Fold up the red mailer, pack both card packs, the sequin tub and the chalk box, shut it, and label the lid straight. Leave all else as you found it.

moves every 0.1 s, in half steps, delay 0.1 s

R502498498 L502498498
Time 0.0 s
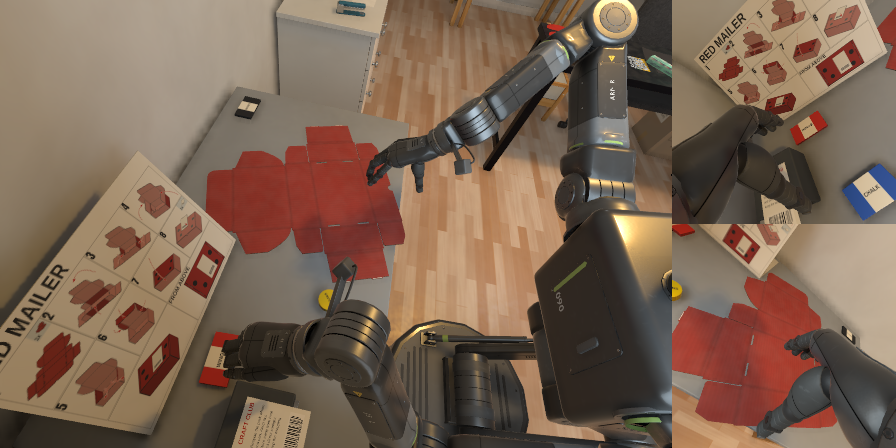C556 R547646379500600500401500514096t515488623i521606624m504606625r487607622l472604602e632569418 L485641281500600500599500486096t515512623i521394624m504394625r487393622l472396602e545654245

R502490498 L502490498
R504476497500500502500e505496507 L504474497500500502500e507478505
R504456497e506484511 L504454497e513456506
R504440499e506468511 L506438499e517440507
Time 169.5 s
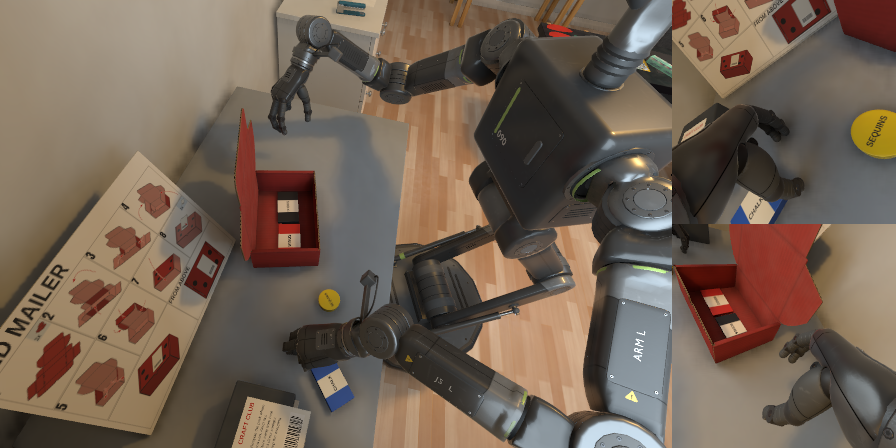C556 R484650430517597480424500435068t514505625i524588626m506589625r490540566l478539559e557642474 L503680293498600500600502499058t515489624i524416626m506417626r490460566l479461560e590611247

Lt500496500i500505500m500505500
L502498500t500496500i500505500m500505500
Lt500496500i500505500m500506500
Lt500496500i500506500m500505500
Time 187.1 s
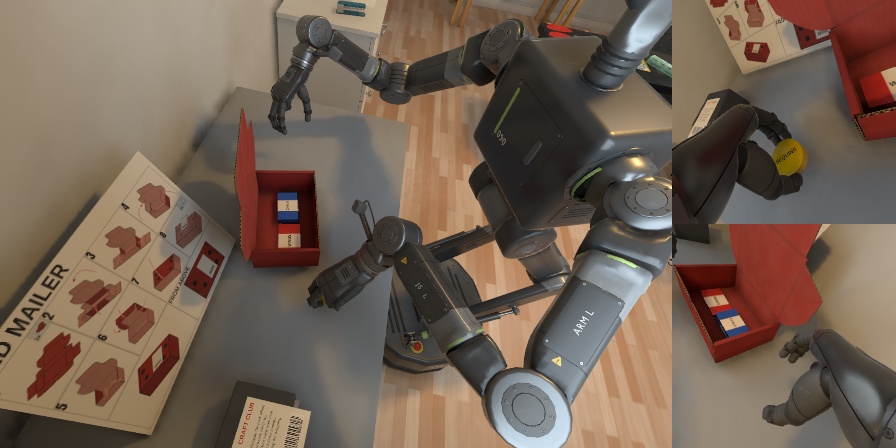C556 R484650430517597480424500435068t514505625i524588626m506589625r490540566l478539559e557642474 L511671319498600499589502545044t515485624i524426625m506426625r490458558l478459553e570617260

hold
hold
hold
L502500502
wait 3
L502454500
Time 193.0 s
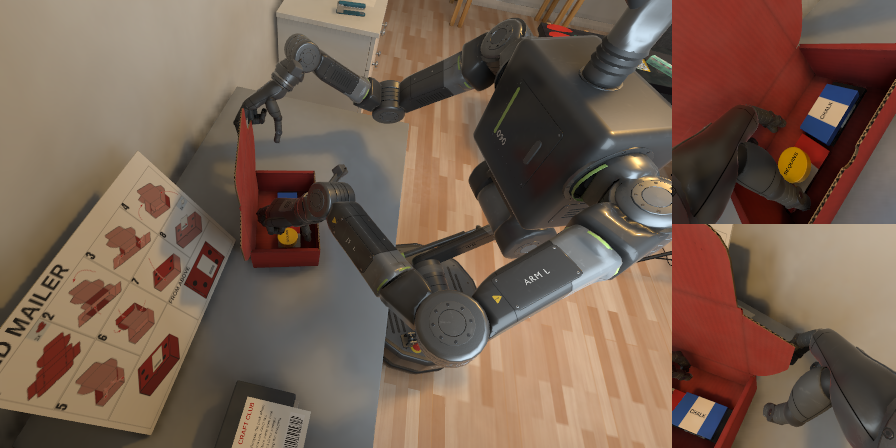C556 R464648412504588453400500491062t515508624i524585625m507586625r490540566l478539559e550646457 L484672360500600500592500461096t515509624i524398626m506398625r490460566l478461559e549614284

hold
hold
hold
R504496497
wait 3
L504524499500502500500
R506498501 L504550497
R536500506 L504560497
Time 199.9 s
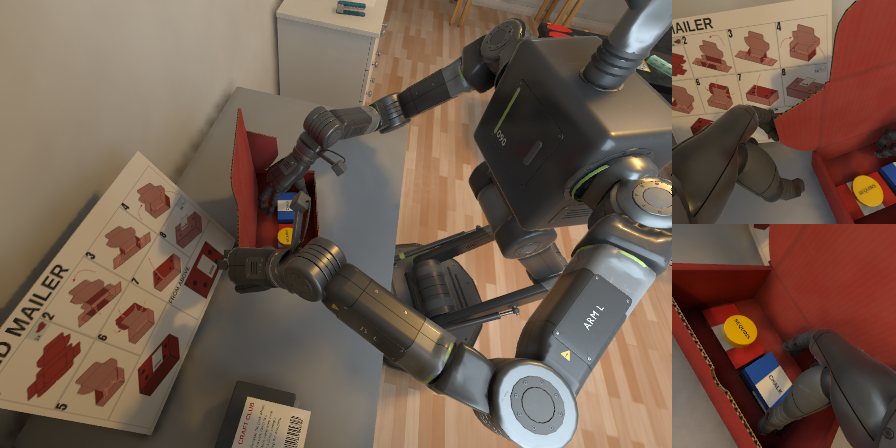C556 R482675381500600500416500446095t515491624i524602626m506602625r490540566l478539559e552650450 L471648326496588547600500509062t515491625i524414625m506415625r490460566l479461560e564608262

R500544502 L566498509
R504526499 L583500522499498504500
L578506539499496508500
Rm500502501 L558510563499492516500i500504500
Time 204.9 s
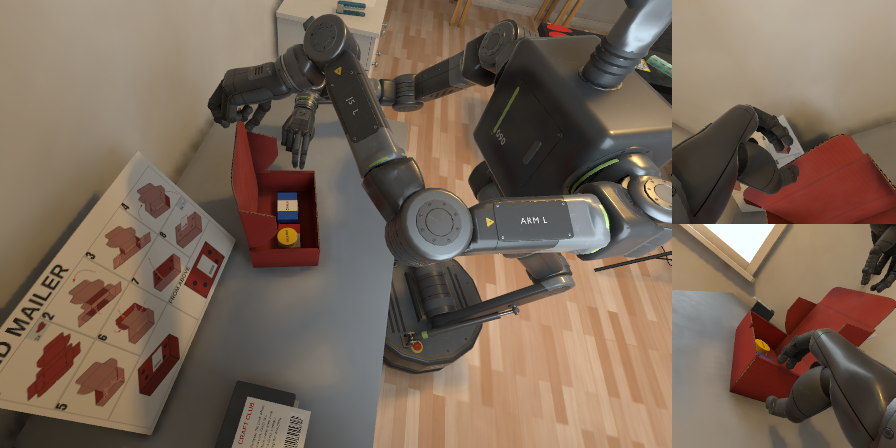C556 R489665409491581443488442420046t515516625i523577625m506578625r490540566l479539560e567649474 L461604374469595497595531508026t515474624i524433626m506433625r490460566l478461559e537590311

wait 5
R502498498
hold
hold
R502512498 L502512498t500495500i500506500m500505500
R499526496 L504528497
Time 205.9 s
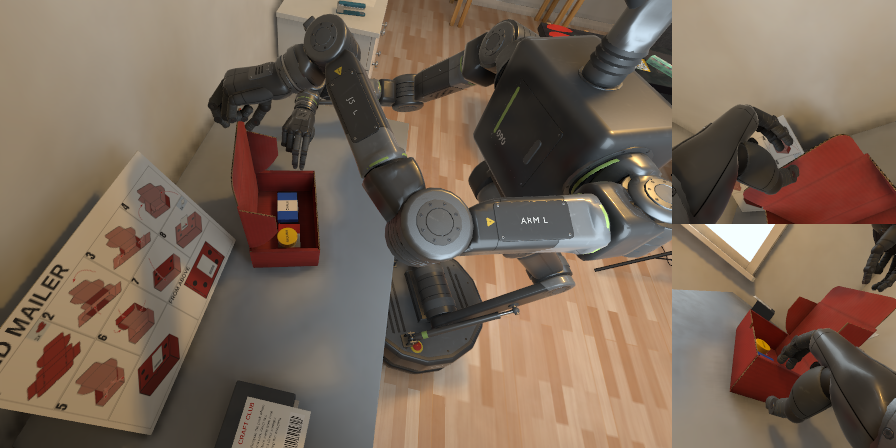C556 R489665409491582443488442419046t515516625i523577625m506578625r490540566l479539560e567649473 L462605374469595497595531508024t515473624i524434626m506434625r490460566l478461559e537591311

R499526496 L503540495t500495500m500505500e501518494
L502538498t500497499i500502499m500501499
R502512498 L500526498t501489497i499506498m500505498r500499498l501500498
Ri500497500m499497501 L500512498t500499500i500501500m500501500r500499500l501500500
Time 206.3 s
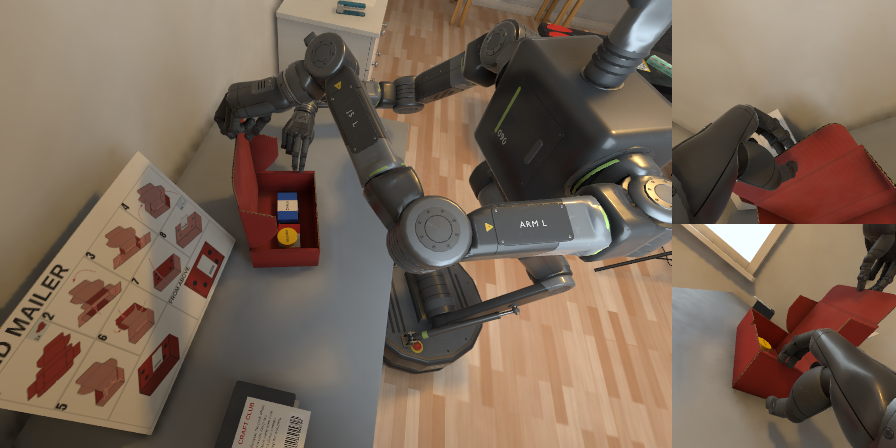C556 R489667409491581442488441420048t515516625i524580625m507580625r490540566l479539560e567650472 L462612374469595497595531508013t515467624i523439625m506438624r490460566l478461559e537593309

Lt500494498i500503499m500503499r500500499l500500499
Rm499496501 Lt499504502i501499501m500499502r500500501l500500501
Ri500496500 Lt500500501i500503501m500503501
Rm499495501 Lt500500501m500503501r500500501
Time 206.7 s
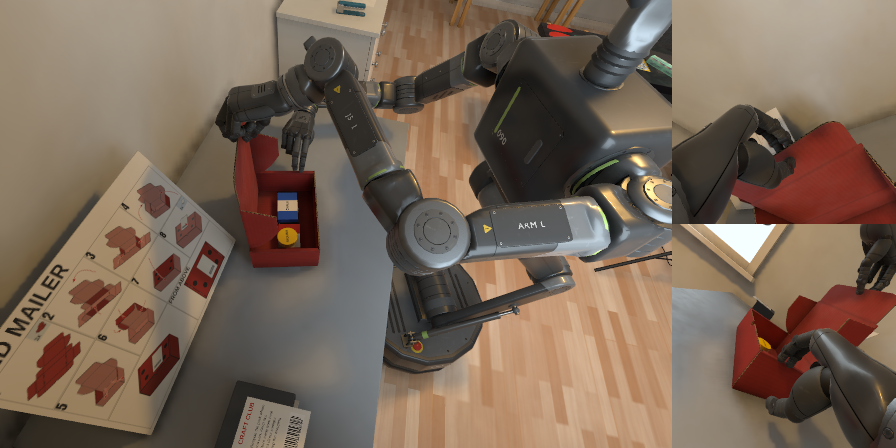C556 R489667409491581441488441420048t515516625i524579625m507580625r490540566l479539560e567650472 L462612374469595497595531508008t515464624i524442625m506440625r490460565l479461559e537595309

Lt500496500i500505500m500505500
Ri499496500 Lt500496500i500506499m500505500
Ri499496500 Li500505500m500505500
Rm499495500 Lt500496499i499503499m500502499
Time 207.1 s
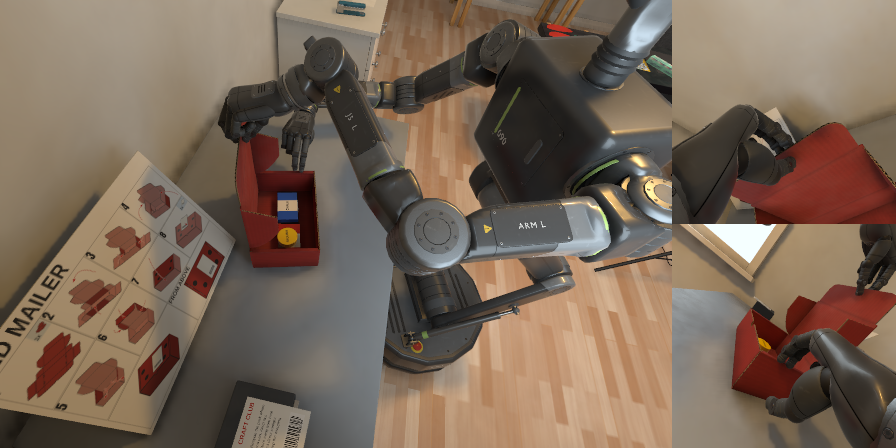C556 R489667409491580441488441420047t515516625i524579625m506579625r490540566l479539560e567650472 L462612374469595497595531508001t515462624i524446626m506446626r490460566l479461559e537594309

Lt502484494i498507497m499506496r500500498l500500498
Ri500496500m500494500 Lt503474488i497512494m499510493r500500497
Lt504472487i497513494m499512493r500500497l501500497
Ri500495500 L504498497500500502500i496515493m499513493r500500497
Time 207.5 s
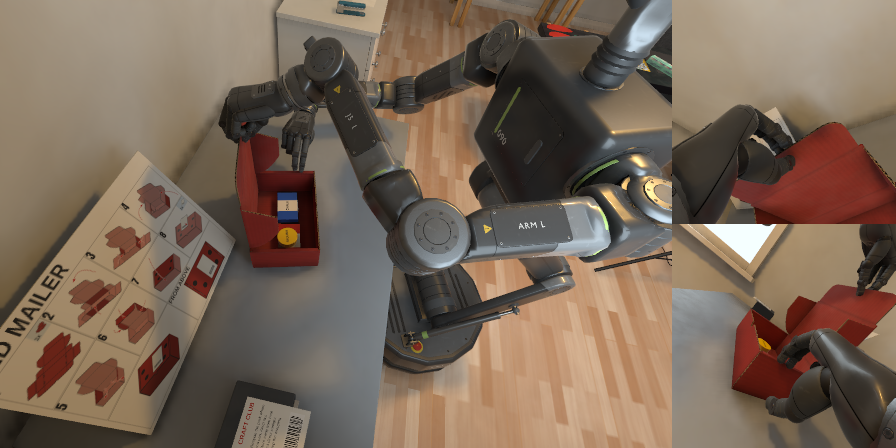C556 R489667409491580441488441420047t515516625i524578626m506579625r490540566l479539560e567650472 L462612374469595497595531508000t515460624i524447625m507447625r490460564l479461558e537595309

Rm499494500 L524500500499500516500t503474487r500500497l501499498
L545504502497498531500r500500497l501499498
L555508503495498541500r500500497l500500498
Ri499496499 L551514503495500543500l500500498
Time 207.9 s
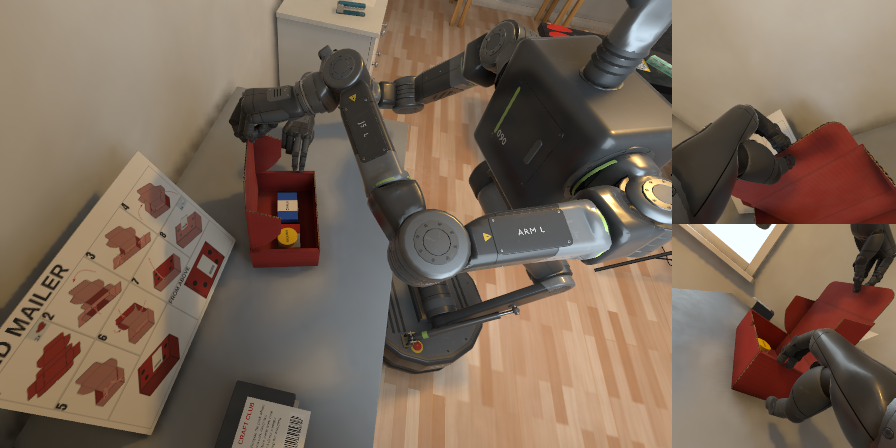C556 R489667409491580441488440421047t515516625i524578626m506578626r490540566l479539560e567650472 L468613375454588495588547508000t515459623i521447625m509447625r490460560l479460554e538599305

Ri499496499 L547522502495500543500r500499497l500500498e510532478
Rm499494499 L543528503497500543500e509532484
L543540503495500543500
L543552503495500541500t503476489m496515492r499499499l500499499
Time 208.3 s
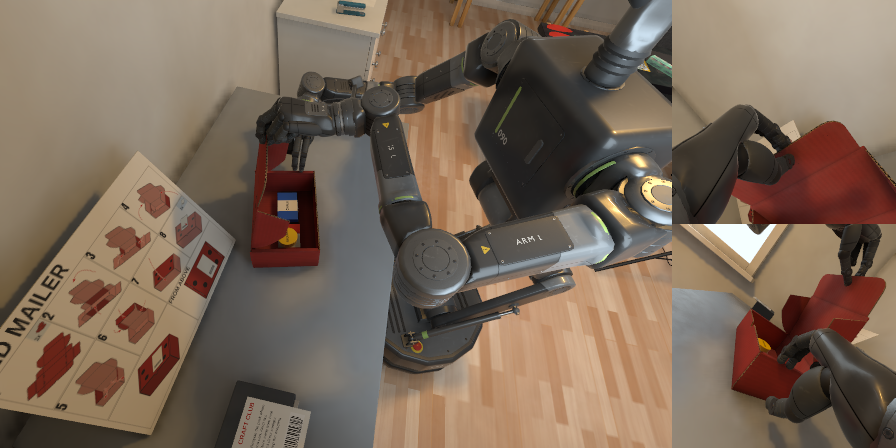C556 R489667409491580441488441420046t515516625i523577625m506578625r490540566l479539560e567650472 L476615375429570494569572507000t515458623i521446626m509446625r490459557l479460552e540605301

L537564502495500541500
L526576499495498539500t503476489m496514493e512552508
L508582499495498539500m497515492r500499499l500499499e513550514
Ri501496500m501494500 L493572497494498538500e511542516
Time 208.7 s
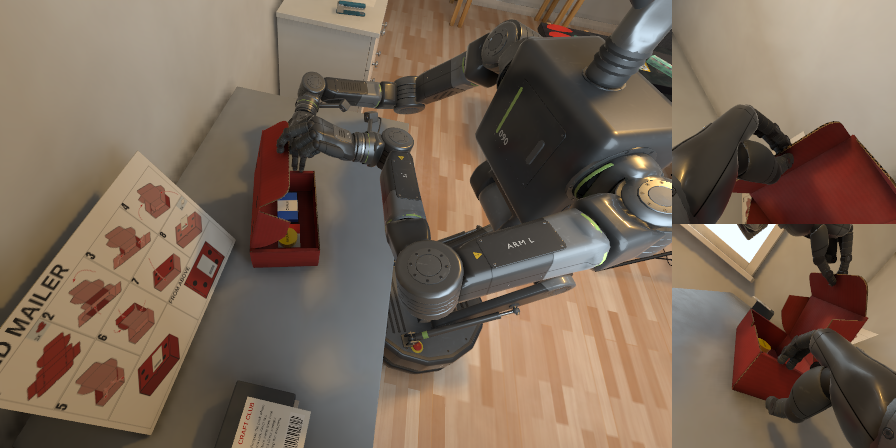C556 R489667409491580441488441421046t515516625i523577625m506578625r490540566l479539560e567650472 L483624376412546492546589505000t514459623i521446626m504446625r490458557l478459551e542614302

Ri501496500 L491546495496500525500t505474487i499515493m501514493r500499499
hold
hold
Rm500494499
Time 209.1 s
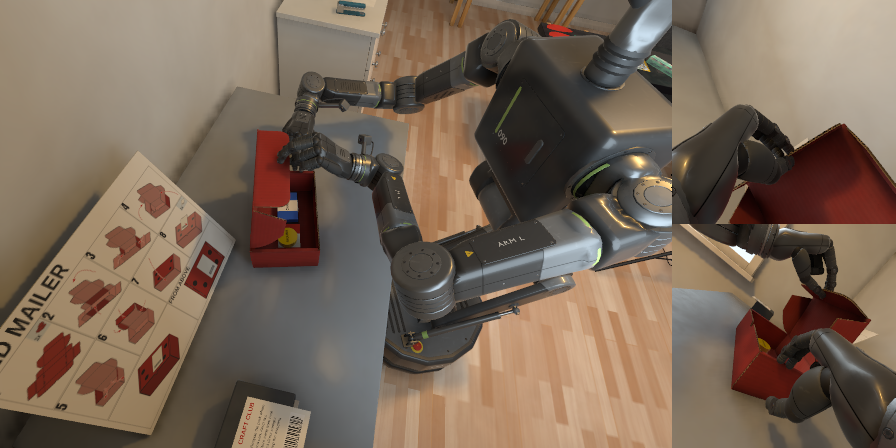C556 R489667409490580441488441420046t515516625i524577625m506578626r490540566l479539560e567650472 L482628376406534492534594503000t514460624i520446625m501445625r490457556l478458551e543617304

hold
Lt502486495i501508498m503509496
Ri500497500 Lt499500500i500501500m501500500
Rm500493499 Lt500501500i499499500m499499500
Lt499501500i499499500m499498500
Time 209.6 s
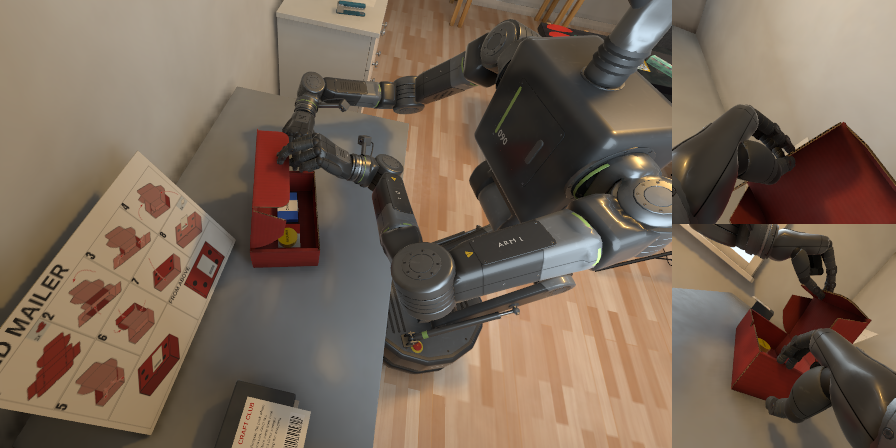C556 R489667409491580441488441420046t515516625i524578625m507578625r490540566l479539560e567650472 L482629376406535492534594503002t514462624i521445626m503444626r490457556l478458551e543617304

Lt500501499i499499499m499498499
Rm499493499 Lt500503499i500499499m500498499
Ri499497500 Lt500509500i501490500m501492500r500502503l500501501
Lt501512501i502487500m503487500r500502506l501502505
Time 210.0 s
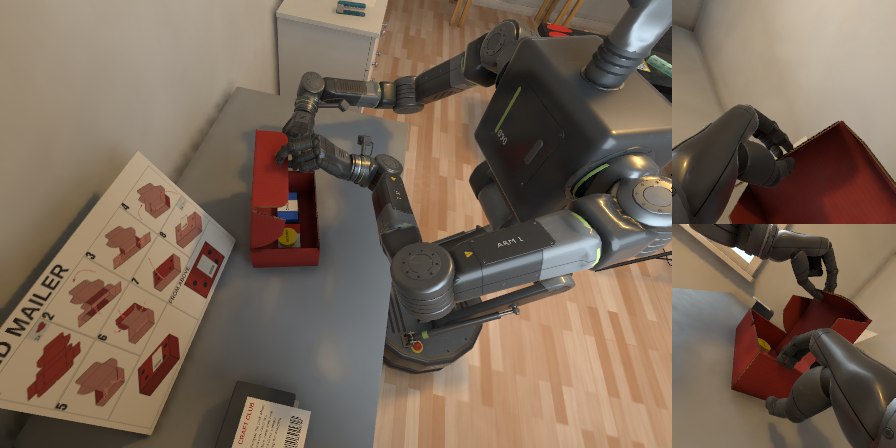C556 R489667409491580441488441421046t515516625i524578625m507578625r490540566l479539560e567650472 L482629376407535492535594503008t514464623i520441626m501440625r490457556l478458551e543617304

Lt501510501i502488498m503487499r500502506l500501504
Li503493498m505492498r500500503l500501503
Lm505496499r500500502l501502503
Li503501500m504500500r500500502
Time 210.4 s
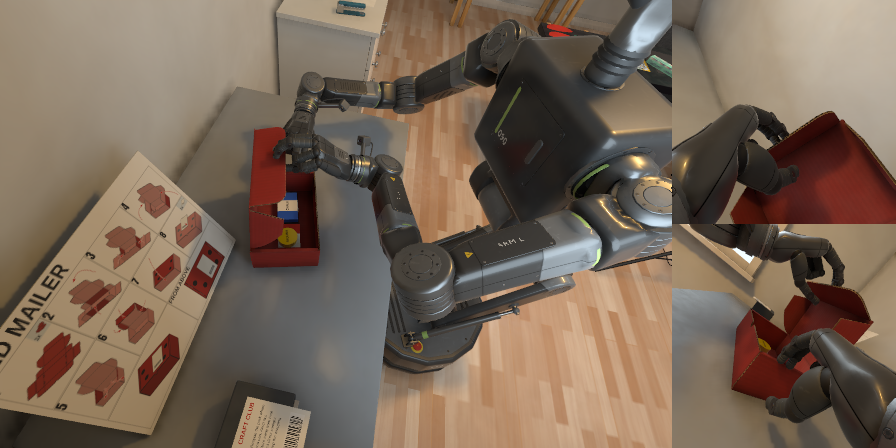C556 R489667409491580441488441420046t515516625i524578626m506578625r490540566l479539560e567650472 L482629376407536492536593503035t515475624i523425624m506424624r490460562l478460555e543617304

L498502498i502504500m502502500r500501503l501501502
Li501505500m501504500r500500502l500500501
Li500506500m500504500r500500502l500499501
Li499506500m500505500
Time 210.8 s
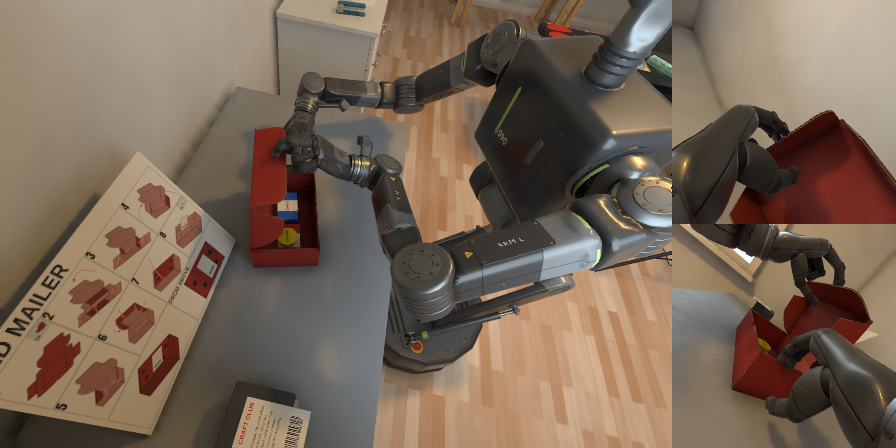C556 R489667409491580441488441420046t515516625i524578626m506578625r490540566l479539560e567650472 L482629376407536492536593503034t515475624i526426625m509426625r490460565l479462558e543617304

Ri500497499 Li499506500l500499501
Li499506500m499504500
Rm500493499 Li499506500
Rm500493499 Lm499503500
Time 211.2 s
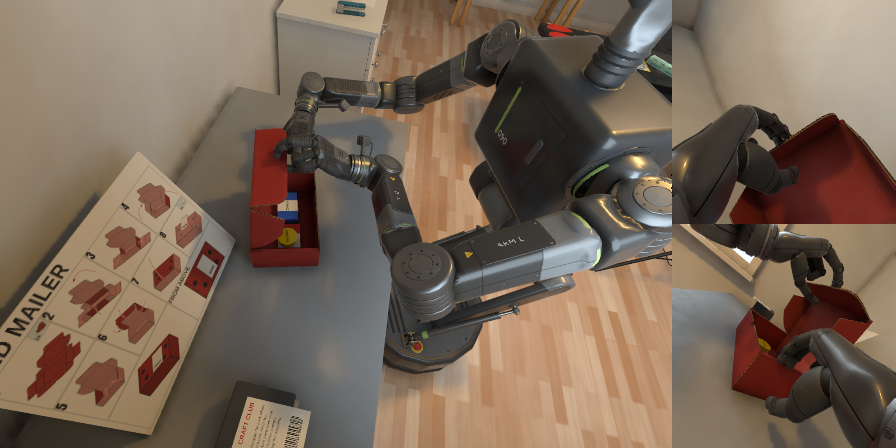C556 R489667409491580441488441420046t515516625i524577625m506578625r490540566l479539560e567650472 L482629376407536492536593503031t515475624i525430625m508429625r490460566l479461559e543617304

L520496501t500507500i499497500m499494500e504510497
L560482504t500509500i499493500m499490500
L576456505501502492500i499492500m498491500
Ri499497500 L557424502501504482500i499495500m499497501
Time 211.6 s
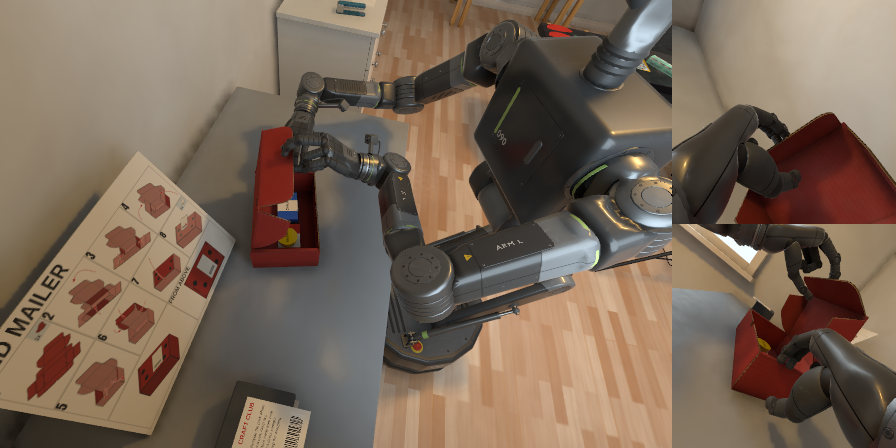C556 R489667409491580441488440421046t515516625i524577625m507578625r490540566l479539560e567650472 L489627377407536492536593503043t515482625i524424626m507423625r490460566l479461559e544619303

L522408498501504469500m499501500e485450486
Ri499498501 L500410498500506464500i500499500e484442489
L480428501499508462500i501500500
L458448503499508462500i501501500
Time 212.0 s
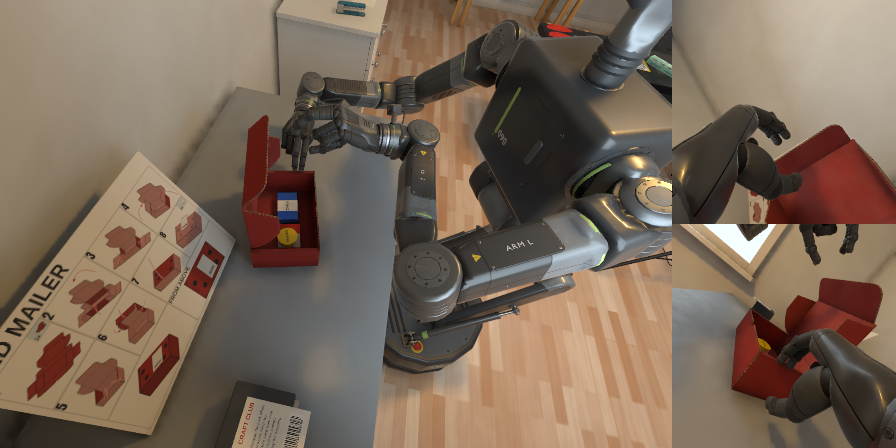C556 R489667409491580441488441420046t515516625i523578625m506578625r490540566l479539560e567650472 L493612377416554495554584502047t515484624i523422626m506422625r490460566l479461559e542611301

L442468504502508463500
Ri500497500 L434480503502508463500e492468501
L432484504502508463500e493466505
L428486504502508463500e490462514
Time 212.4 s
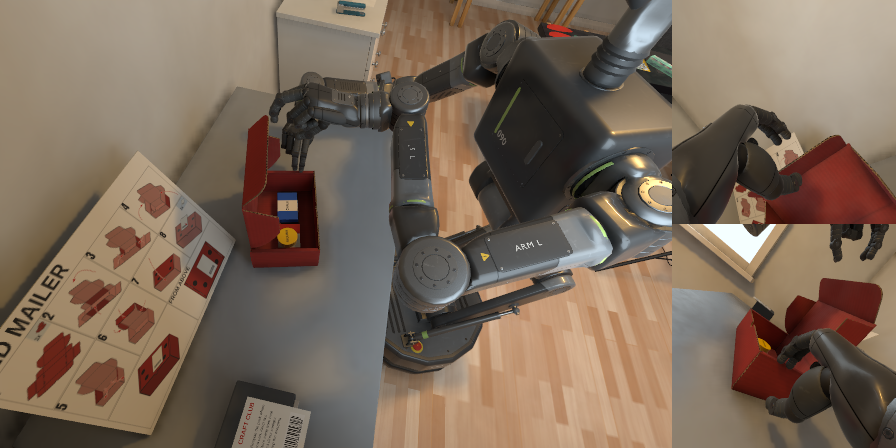C556 R489667409491580441488441420047t515516625i524578626m506578625r490540566l479539560e567650472 L481607379435576499576565498047t515484624i524422626m506422625r490460566l479461559e540603301

L424488505501508461500
L417492504499508462500
Ri500497499 L419498502500508467500
L431512500502506475500
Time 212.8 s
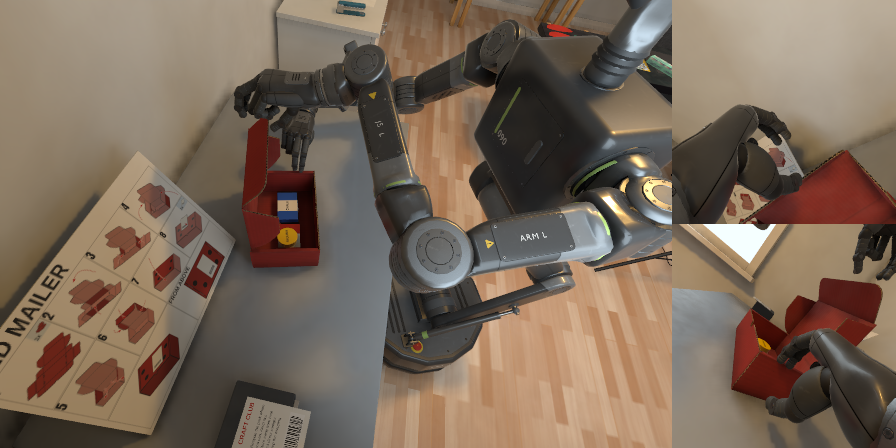C556 R489667409491580441488441420047t515516625i524578626m507578625r490540566l479539560e567650472 L469605380454589502588546494047t515484624i524422626m506422625r490460566l479461559e538598304

L453518498501504484500
Rm499492500 L475512496
hold
hold
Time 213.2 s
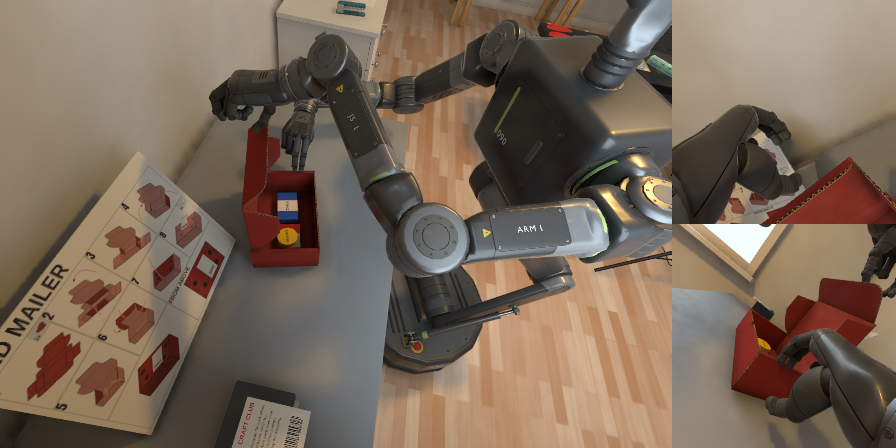C556 R489667409491580441488440421046t515516625i524577625m506578625r490540566l479539560e567650472 L461608380463593503592537492047t515484624i524422626m506422625r490460566l479461559e537596309

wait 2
Rm499493500
Ri500498501 L499502496
L497502496
hold
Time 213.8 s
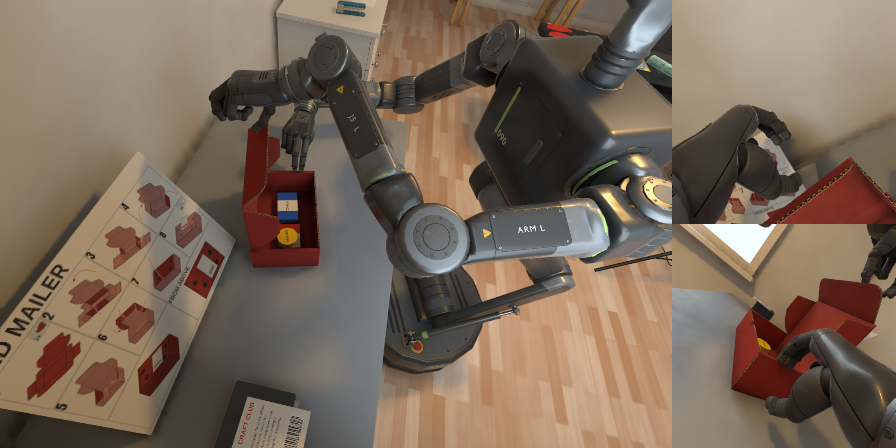C556 R489666409491580441488440421046t515516625i524577625m506578625r490540566l479539560e567650472 L461608380463593503592538492047t515484624i524422626m506422625r490460566l479461559e537596309

hold
Rm499492499
hold
Ri499498499 L504500499
L525512502499500496500
Rm499492498 L549526504501500492500
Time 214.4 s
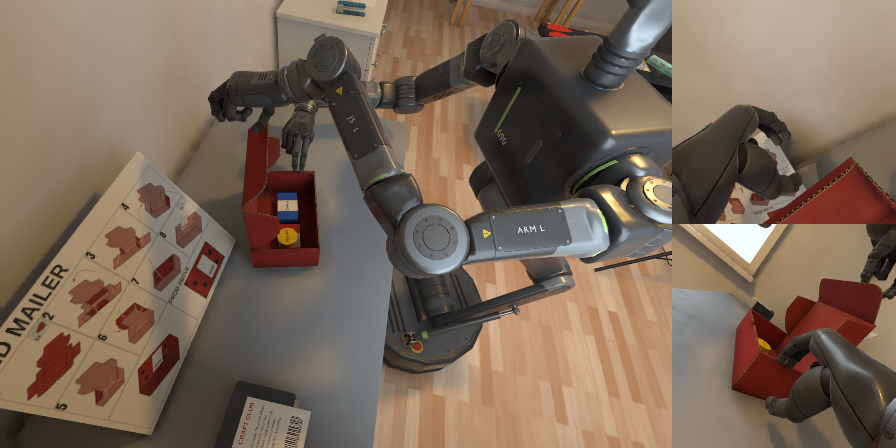C556 R489666409491580441488440421046t515516625i523577626m506578626r490540566l479539560e567650472 L461608380463593503592538492047t515484624i524422626m506422625r490460566l479461559e537597308

L564534505500500490500e504516485
Rm500493499 L570536506500500490500
Ri500498500 L578548507498500490500
L588560507499500492500
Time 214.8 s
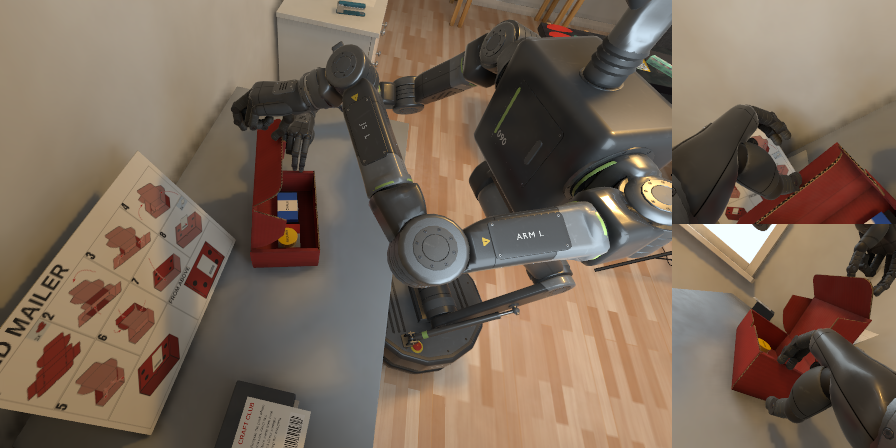C556 R489667409491580441488440421046t515516625i523577625m506578625r490540566l479539560e567650472 L472614381467594503594533492046t515483624i524422626m506422625r490460566l479461559e538599306

Ri500499500 L585564508t501502500
L574568505e512542490
L562574504500498510500t501503500e516546487
Ri500498500 L551578501502498522500t501503500e520552484
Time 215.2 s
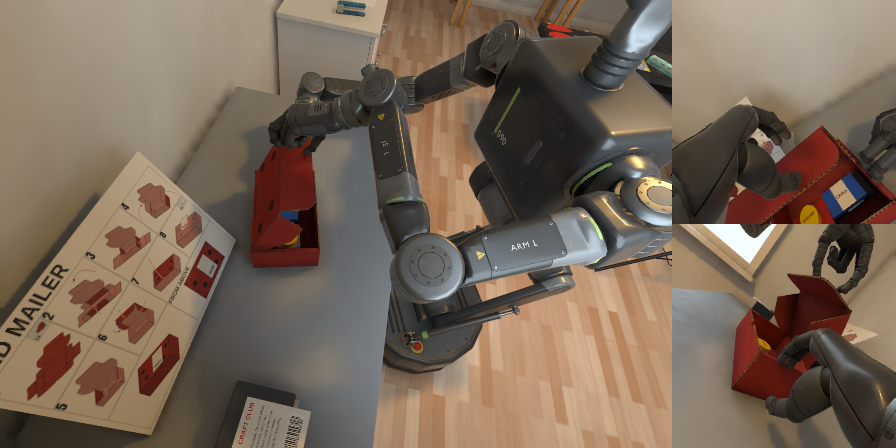C556 R489667409491580441488441420046t515516625i523578625m506578625r490540566l479539560e567650472 L488626383470595503595530492045t515482624i524422626m506422625r490460566l479461559e540608303

L535570500503500530500
L516556497504500534500t501502500
L502548498503500538500
Ri501499501 L493546497503500538500t500500501
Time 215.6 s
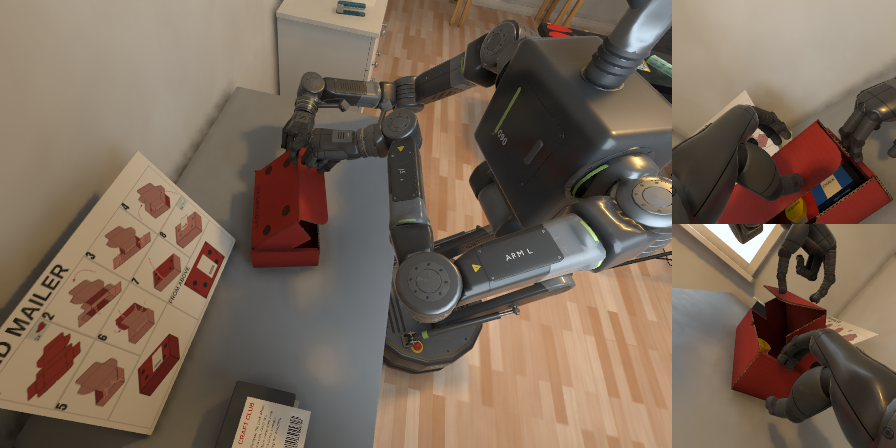C556 R489667409491580441488441420046t515516625i523577625m506578625r490540566l479539560e567650472 L495639383454589504589546493048t515485624i524422626m506422625r490460566l479461559e544617300

L483546495501500526500
L475544494500500512500e510516496
Ri500498500 L479540496501500504500t501497500e506510499
L489538498t501496500
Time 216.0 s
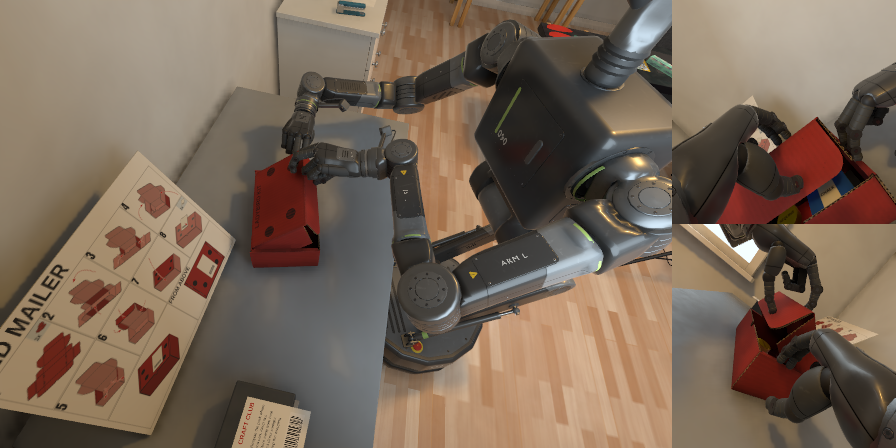C556 R489667409491580441488441420047t515516625i524578626m506578625r490540566l479539560e567650472 L493647383439579505579561494050t515487625i524422626m506422625r490460566l479461559e547624299

L500532498
Ri500498499 L502528498t501496500
L504522497
L504520497
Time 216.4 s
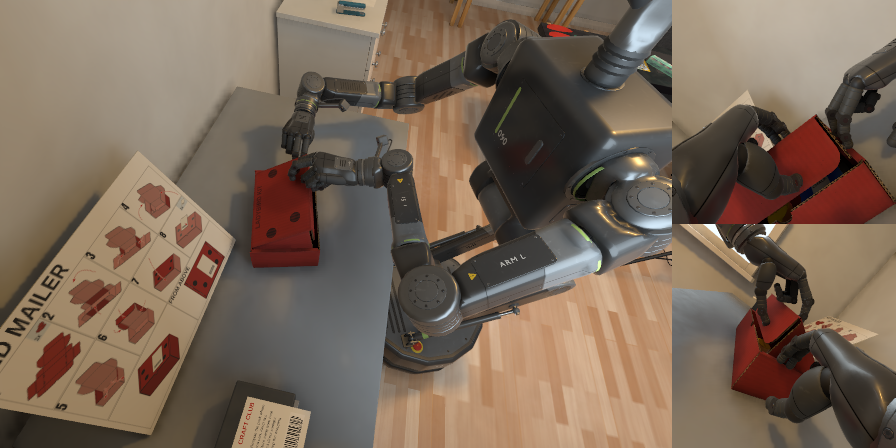C556 R489667409491580441488441420047t515516625i524578626m506578625r490540566l479539560e567650472 L493653383439579505579561494048t515485625i524422626m506422625r490460566l479461559e549626299

L502514498t501497499
hold
Lt501496499
Li499502499m501500500
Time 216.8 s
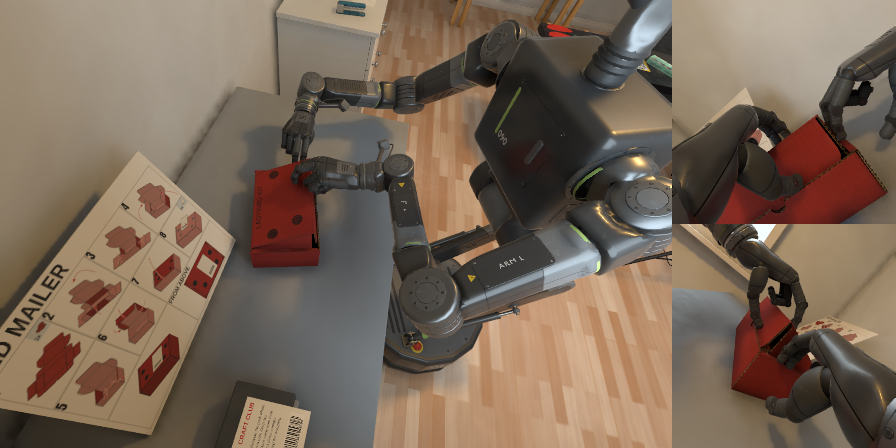C556 R489667409491580441488441420046t515516625i524578625m506578625r490540566l479539560e567650472 L495656383439579505579561494049t515486624i524421626m506422625r490460566l479461559e550628299

Lt501495500
R500506500 L503500493t500496500
R501494504 L518498489t500493500i500503500m500503500r500500499
R499482520 L528508487t500492499i500505500m499504499r500500497l500500498e506504489
R497474541i499499501m500493500 L531526491
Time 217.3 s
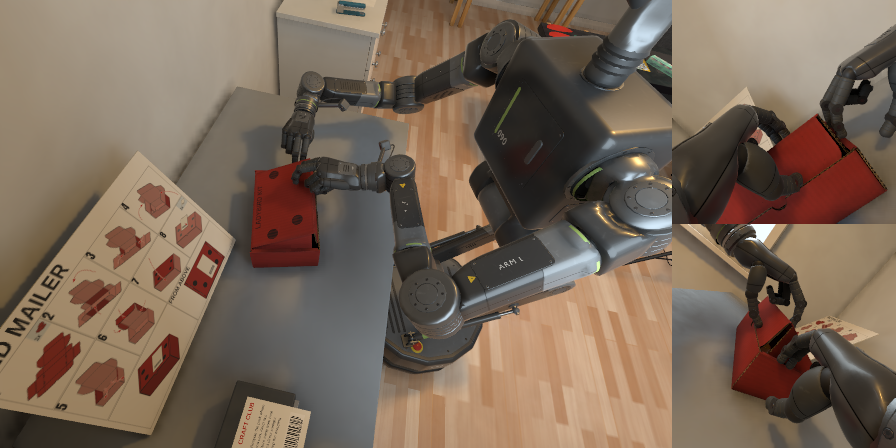C556 R489666410491581442488442420044t515516625i524577625m506574625r490540566l479539560e567649473 L497656382439579505579561494046t515482624i524421625m507421625r490460565l479461559e550629298

R498472545i500501501m500504501 L523540494t500496500m500505499r500500497l501500497
R501484526i500501500m500506501 L516548499i499504500r500500497
Rm500506500 L508552499t500504501m500503500l501499498
L502558498t500511502i500503500m500503500r500499498e509518507
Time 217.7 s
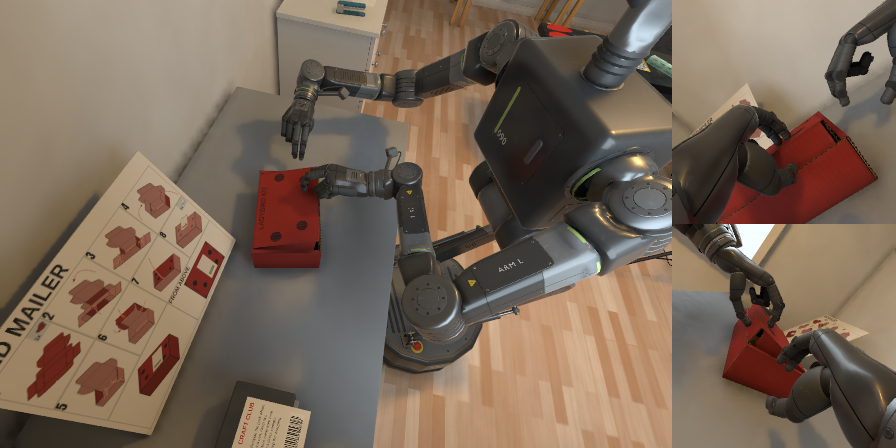C556 R489662416491582443488442419044t515516625i524577626m506575625r490540566l479539560e567647476 L501660381438578506578562494031t515469622i524423625m506423625r490460562l479461556e552631297

L498558498t501516504i500503500m500504500r500499500
L493550497t500521507m500503500l500500501
L491542497t500526509i500502500r500500502
L489538496l500501502
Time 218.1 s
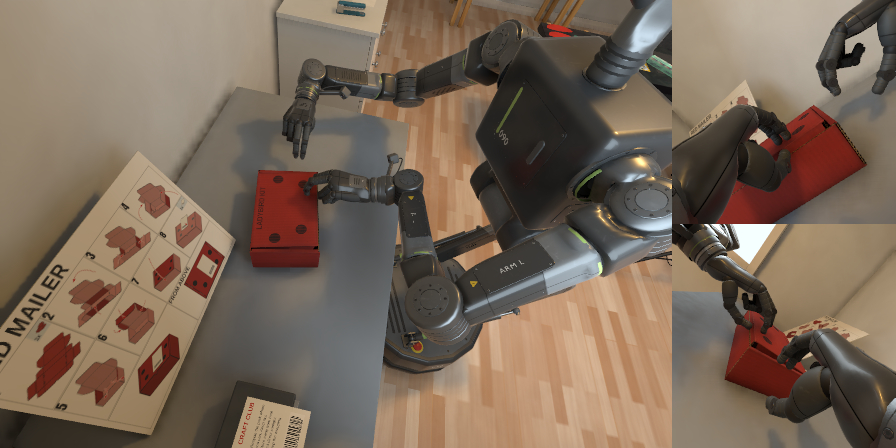C556 R489662416491582443488442419046t515516625i524577625m506578625r490540566l479539560e567647476 L502664382437578506577563494016t515453614i524423626m506422626r490459561l479460555e553633298

L489530496i500501500r500500502
L489516496
L493488497r500500502l500500501
L504450497t499529510e486478500
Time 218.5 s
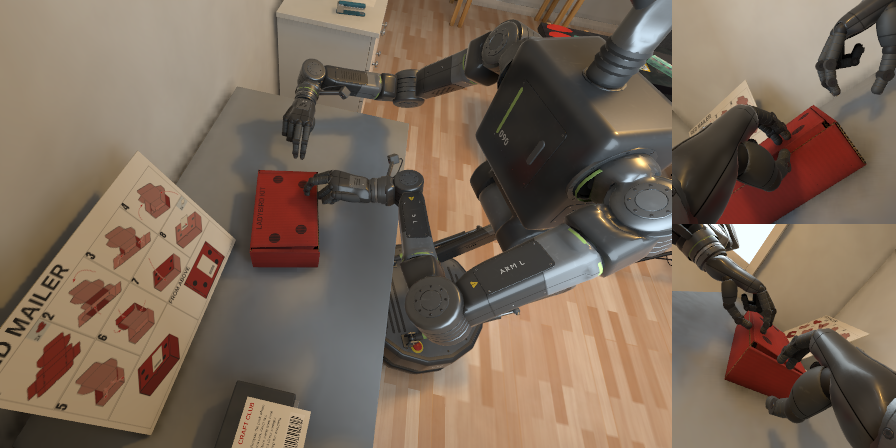C556 R489662416491582443488442419046t515516625i524577625m506578625r490540566l479539560e567647476 L502664381438578506578563494016t516454615i524423626m506424626r490459563l479461557e553633298

L510440500i500501500r500500502l500500502e484474501
L512456500t498525504i500499500m500498500
Lt500508501i500498500
Lt500502500
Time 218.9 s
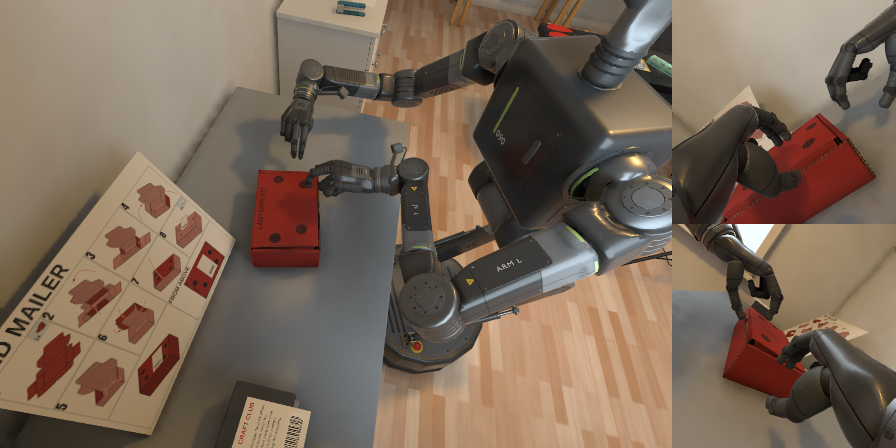C556 R488663417491582443487442419046t515516625i524577625m506578625r490540566l479539560e567647476 L503656382439579505579561494044t515483625i524424626m506424626r490460565l479461559e551630298

Lt500497499
Lt500498499
hold
L502496500
hold
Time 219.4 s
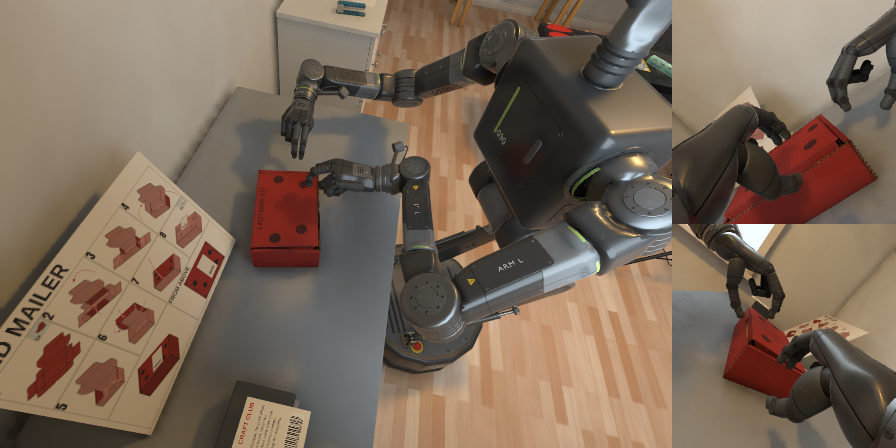C556 R488662416491582443488442419046t515516625i524577625m506578625r490540566l479539560e567647476 L503655382439579505579561494047t515484624i524422626m506423626r490460566l479461559e551629298

hold
hold
L503522495
L503544493
L503552491
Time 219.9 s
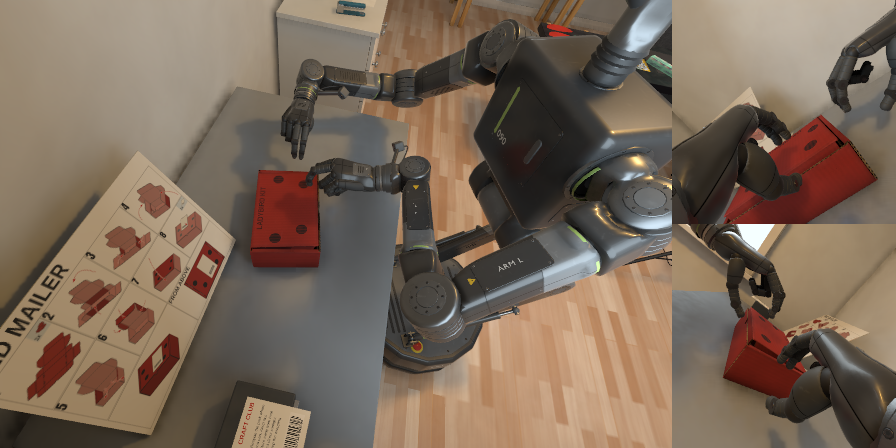C556 R488662416491582443488442419046t515516625i524577625m506578625r490540566l479539560e567647476 L504658381439579505579561493047t515484624i524422626m506422626r490460566l479461559e552631297

L501540496e508512501
L502530498
L502526500
L502524498
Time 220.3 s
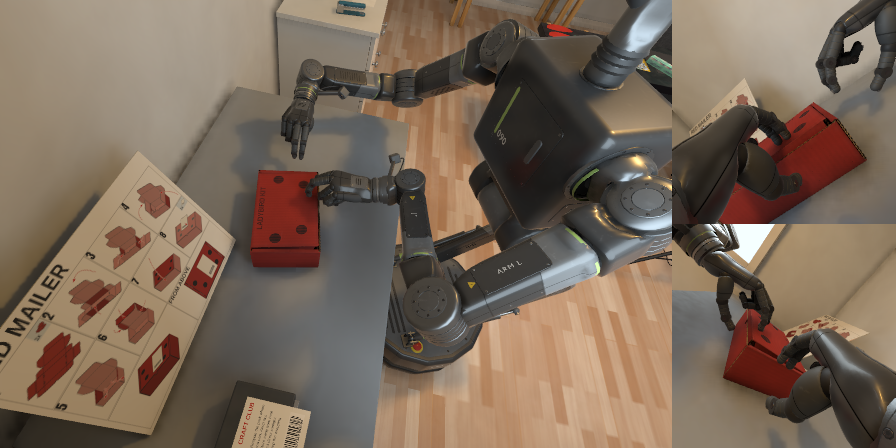C556 R488662416491582443488442419046t515516625i524577625m506578625r490540566l479539560e567647476 L503665381439579505579562494047t515484624i524422626m506422626r490460566l479461559e554633297

L502520498
hold
L500508498m500501500
hold
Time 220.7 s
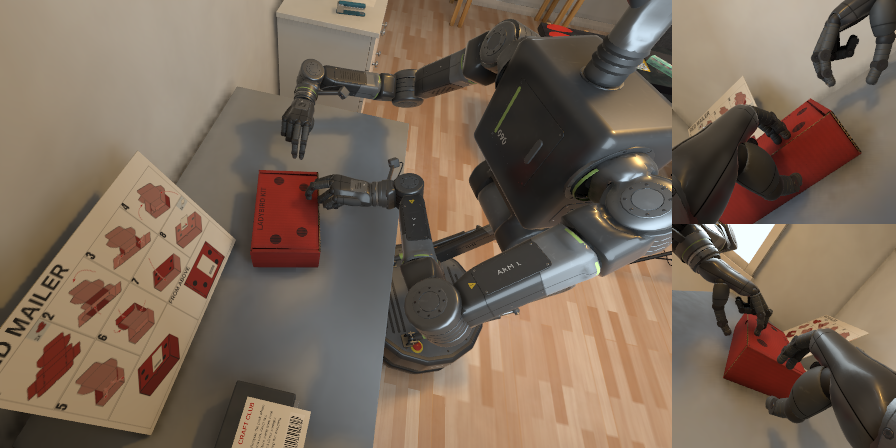C556 R489662416491582443488442419046t515516625i524577625m506578625r490540566l479539560e567647476 L504668381438578505578562494049t515484624i524421626m506420625r490460566l479461559e555635297

Li500501499m500503500
L500506498
hold
L500510498i500502500m500504500
hold
L500512498
